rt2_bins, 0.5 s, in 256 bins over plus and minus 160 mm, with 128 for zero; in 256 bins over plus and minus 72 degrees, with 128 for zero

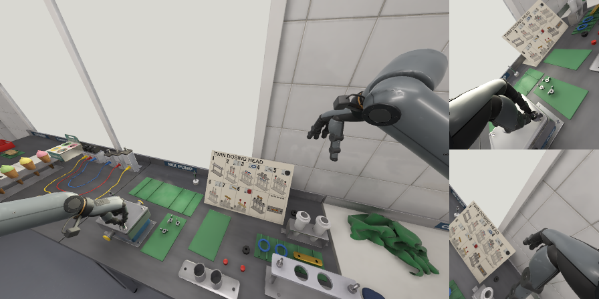R 530 -275 482, 0 0 -100, 100 0 0, 96, tips 17 -13 122, 29 106 123, 6 107 125, -18 107 121. L 462 421 162, 2 2 -100, -82 57 -1, 0, tips 16 -40 123, 24 -53 125, 6 -45 64, -13 -42 57. Base. Camera 139 3 715, 83 3 -55, 4 -100 0

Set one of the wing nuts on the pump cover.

0 128 128 128 128 128 128 0 128 128 128 128 128 128 128 128 128 128 128 128 129 128 124 128 127 128 255 129 128 128 128 129 128 128 128 128 128 127 127 128 128 128
